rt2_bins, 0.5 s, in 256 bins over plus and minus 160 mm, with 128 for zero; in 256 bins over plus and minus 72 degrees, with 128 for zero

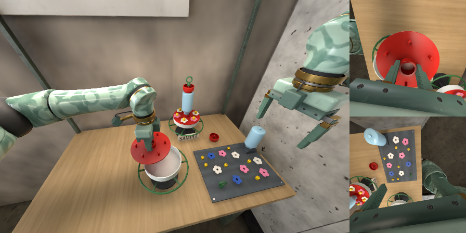R 397 -292 318, 0 -1 -100, -95 -32 0, 110. L 453 94 181, 1 -1 -100, 100 1 1, 39. Base. Head 0 38. Camera 159 0 541, 79 0 -61, 0 -100 0

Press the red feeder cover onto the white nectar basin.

0 128 128 128 128 128 128 0 107 124 118 128 129 132 188 128 128 128 128 128
